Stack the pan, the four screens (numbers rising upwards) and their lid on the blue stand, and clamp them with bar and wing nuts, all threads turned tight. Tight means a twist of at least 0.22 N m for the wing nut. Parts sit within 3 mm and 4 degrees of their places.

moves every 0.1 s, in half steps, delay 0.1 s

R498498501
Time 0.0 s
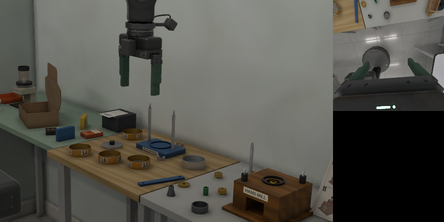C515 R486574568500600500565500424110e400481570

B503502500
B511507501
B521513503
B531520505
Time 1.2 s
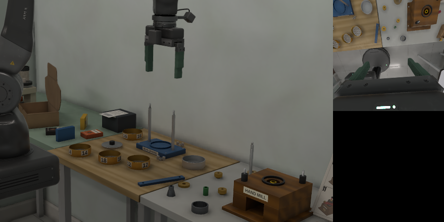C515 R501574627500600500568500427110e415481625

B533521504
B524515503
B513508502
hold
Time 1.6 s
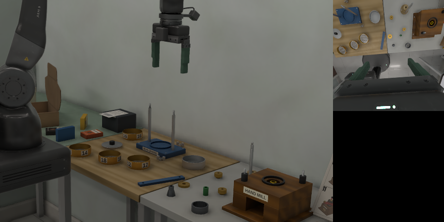C515 R504574642500600500569500427110e418481638

hold
hold
hold
hold
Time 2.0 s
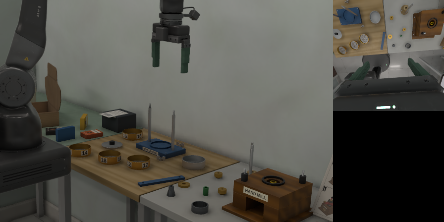C515 R504574641500600500569500427110e418481638

hold
hold
R502512511500496500489
R507528522500492500500
R515550538500486500500
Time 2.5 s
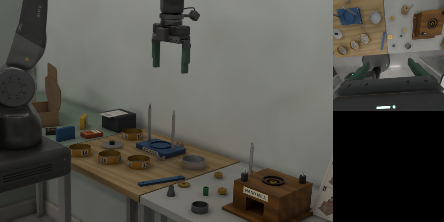C515 R505576642500600500570500429110e420481639

R523568550500482500500
R525580557500480500500
R527582559501478497500
R527580559501478497500
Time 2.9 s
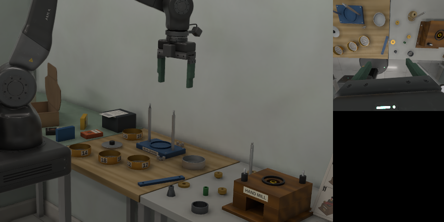C515 R510592653499600500579500439099e433486646

R524580558502478499500
R525582560502478499500
R527580559502478499500
R527580559500478500500
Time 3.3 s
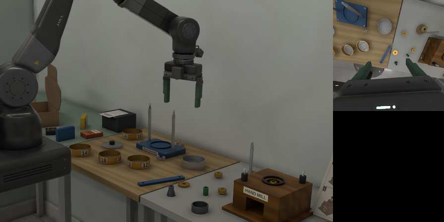C515 R516610667500600500589500454099e446495656

R524580558500478500500
R524580558502478499500
R524580558502478499500
R525580557501478497500
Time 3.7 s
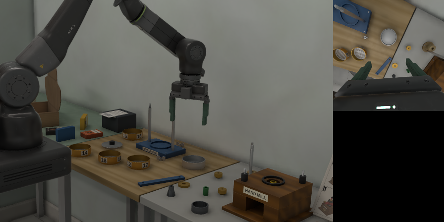C515 R522629680499600500595501470099e458507667

R524580556501478497500
R518574543500480500500
R512566530500484500500
R504546514502490499500
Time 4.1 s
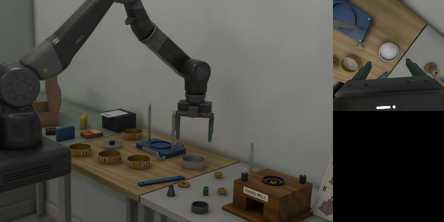C515 R527646691499600499599500485099e467521676

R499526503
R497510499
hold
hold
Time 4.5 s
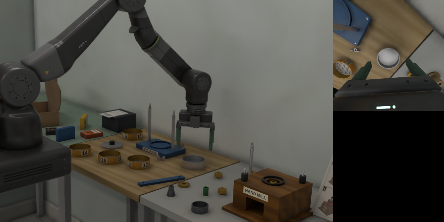C515 R527652692500600500599500488099e468523677

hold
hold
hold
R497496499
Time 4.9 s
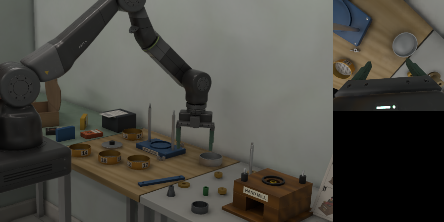C515 R527652692500600500599500488099e468523677

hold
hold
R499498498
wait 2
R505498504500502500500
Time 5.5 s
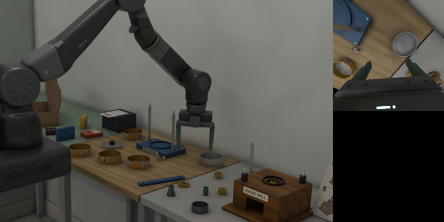C515 R527651692500600500599500488099e468523677

R515498509500504500500
R530500516500508500500
R544500524500512500500
R550500525500514500500
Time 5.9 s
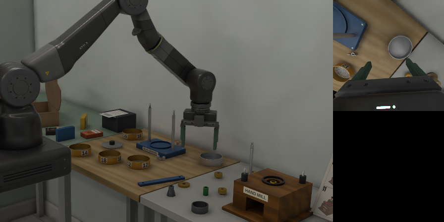C515 R534651696500600500598500482099e471527678

R547498524500512500500
R535498518500510500500
R521498510
R509498506501502497500
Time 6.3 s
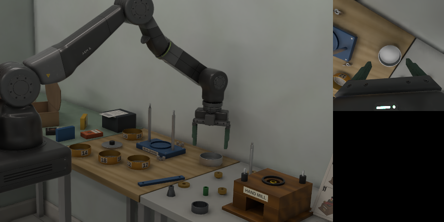C515 R542651700499600500597501475099e474533679

hold
hold
hold
R500508500
R500520500
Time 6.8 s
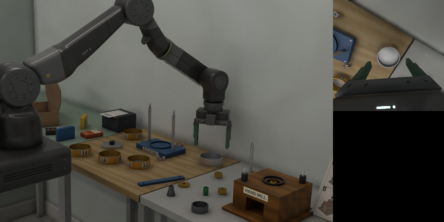C515 R543652700500600500597500475099e474534680

R499534503
R501542504
R499544503
R497538499
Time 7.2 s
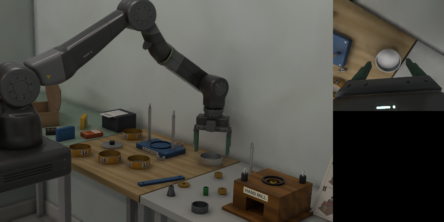C515 R543660701500600500597500475099e477540682

R497526499
R500516500
hold
R497502499
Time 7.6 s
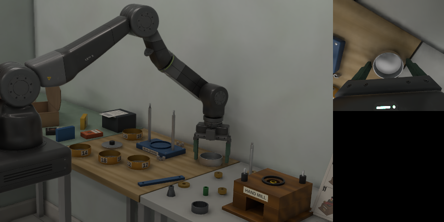C515 R543666701500600500597500475099e478543682

R497498499500500500460
R497498499500500500460
R500498500500500500460
R500498500500500500460
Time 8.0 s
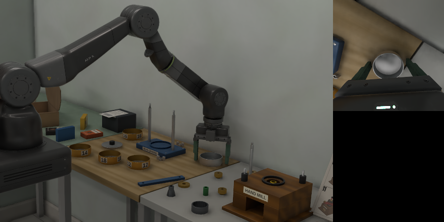C515 R543666701500600500597500475081e478543682

R497498499500500500490
R497496499500500500490
R497496499500500500490
hold
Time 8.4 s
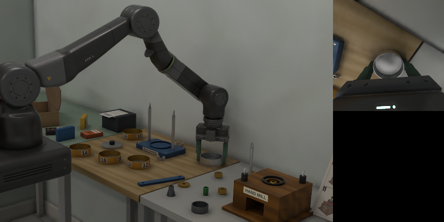C515 R543666701500600500597500475080e478543682

hold
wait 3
R498480501
R498458501
R497430499
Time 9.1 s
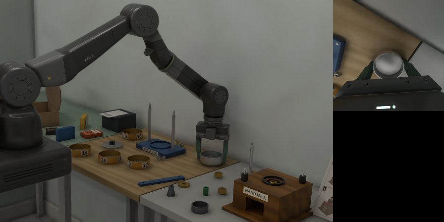C515 R543662701500600500597500475080e477540682

R499406498
R499392498
R497390499
R489392502
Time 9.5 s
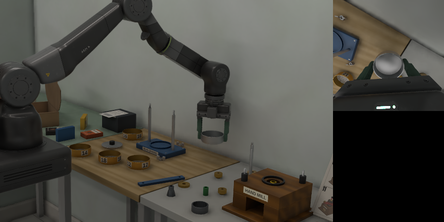C515 R543639701500600500597500475080e471527678

R479394504500498500500
R459402510500494500500
R439416516500492500500
R416442521500492500500
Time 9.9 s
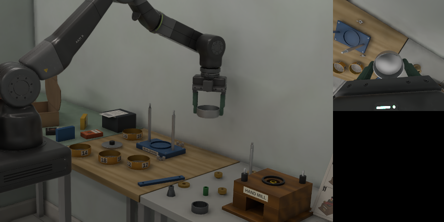C515 R535618703500600500598500478080e460512675

R403466523498490501500
R397488524498488501500
R395502526500488500500
R394510528500488500500
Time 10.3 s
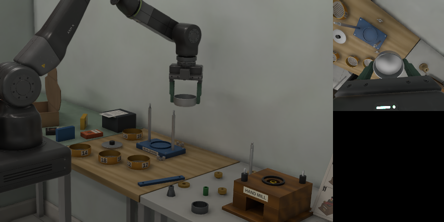C515 R513615708501600500599499487080e445501675

R395512530501486502500
R399514535501484502500
R412514545500484500500
R457518562500484500500
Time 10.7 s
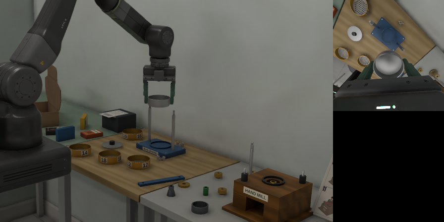C515 R491618716501600500600499498080e434497678

R505526573501484502500
R533550565501486502500
R539574546500492500500
R529592526500496500500
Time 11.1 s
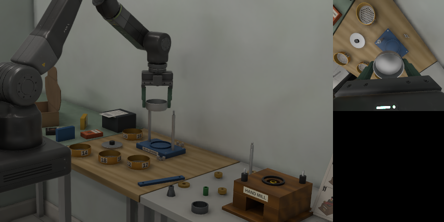C515 R495629730500600499600500508080e440508690

R518600512502498499500
R508594505502498499500
R503578501
R500552500
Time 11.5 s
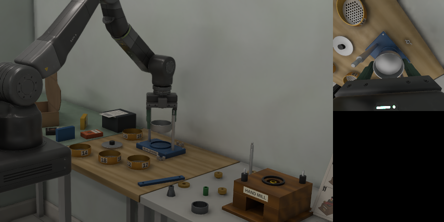C515 R498650733500600500600500510080e448521699

R499528498
R498512497
hold
hold
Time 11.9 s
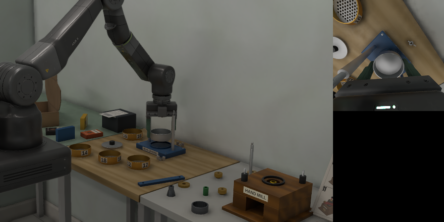C515 R498654732500600500600500510080e449523700

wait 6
R501510497
R499520496
R499524496
R499520496
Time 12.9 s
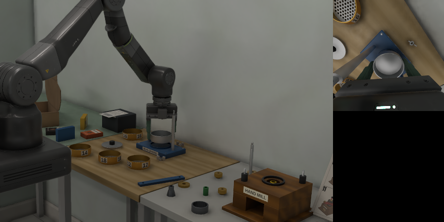C515 R498657732500600500600500510080e450526701

R501516497
R499512498
hold
hold
